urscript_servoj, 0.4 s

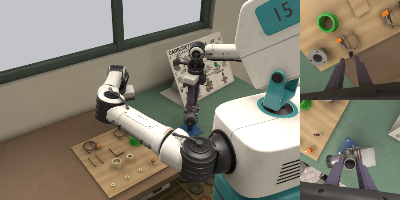R joints 103 6 -105 63 -72 84 -164, 544 -24 142, 0 0 -100, 62 -78 0, 34. L joints 94 32 -106 57 -81 69 -162, 656 274 79, 21 -6 -98, 12 99 -3, 28. Torso joints 387. Base. Camera -437 557 914, 78 -30 -55, -36 -93 1
servoj([1.7924, 0.1088, -1.8282, 1.0973, -1.2648, 1.4696, -2.8699]) # right
rq_move(187) # right
servoj([1.6447, 0.5613, -1.8439, 0.9968, -1.4217, 1.1961, -2.8353]) # left
rq_move(200) # left
set_torso([0.387])
set_base([0.000, 0.000, 0.0000])

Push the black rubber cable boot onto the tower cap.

servoj([1.7933, 0.1110, -1.8279, 1.1013, -1.2657, 1.4676, -2.8680]) # right
rq_move(255) # right
servoj([1.6324, 0.5394, -1.8561, 0.9793, -1.4419, 1.1896, -2.8329]) # left
set_base([0.000, 0.000, -0.0002])
